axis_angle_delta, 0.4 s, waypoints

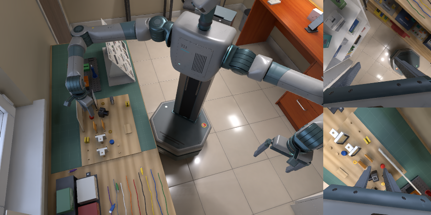R 566 -414 898, -1 0 -100, -14 -99 0, 46. L 433 532 1089, 0 0 -100, 0 -100 0, 128. Base. Camera 930 214 1928, -49 -23 -84, -48 87 5

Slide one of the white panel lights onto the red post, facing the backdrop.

right position: 6.3 9.2 -1.0; rotation: 0.01 -0.01 1.00 36.7
left rotation: -0.44 -0.87 0.24 0.1
base: 0.0 0.0 0.0
